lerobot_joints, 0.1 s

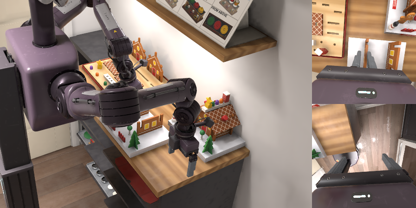R joints -1 121 -4 122 -68 22 126, 363 -401 191, 0 0 -100, 0 -100 0, 110. L joints 111 22 -117 121 -68 -13 10, 437 67 118, 35 2 -93, 7 -100 0, 18. Torso joints 771. Base. Camera -242 -1225 1169, 41 69 -59, 88 -48 6
{"right_j1.pos": -1.5, "right_j2.pos": 120.5, "right_j3.pos": -4.1, "right_j4.pos": 122.4, "right_j5.pos": -67.9, "right_j6.pos": 22.4, "right_j7.pos": 126.1, "right_grip.pos": 100, "left_j1.pos": 111.3, "left_j2.pos": 22.2, "left_j3.pos": -116.6, "left_j4.pos": 120.8, "left_j5.pos": -67.9, "left_j6.pos": -12.8, "left_j7.pos": 10.1, "left_grip.pos": 16, "t1.pos": 771.2, "forward.pos": 0.0, "left.pos": 0.0, "turn_left.pos": 0.0}

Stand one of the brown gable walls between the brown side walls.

{"right_j1.pos": -1.7, "right_j2.pos": 120.6, "right_j3.pos": -3.9, "right_j4.pos": 122.4, "right_j5.pos": -68.0, "right_j6.pos": 22.5, "right_j7.pos": 126.2, "right_grip.pos": 100, "left_j1.pos": 113.3, "left_j2.pos": 28.3, "left_j3.pos": -119.2, "left_j4.pos": 121.7, "left_j5.pos": -65.9, "left_j6.pos": -15.6, "left_j7.pos": 4.1, "left_grip.pos": 16, "t1.pos": 770.7, "forward.pos": 0.0, "left.pos": 0.2, "turn_left.pos": 0.0}
